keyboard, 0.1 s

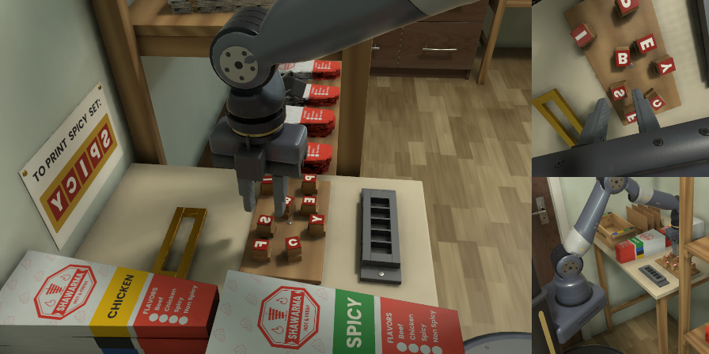R -27 433 460, 1 100 0, 96 -1 -29, 32. Base. Camera 500, -4 64 76, 100 6 0

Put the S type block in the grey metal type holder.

> f1
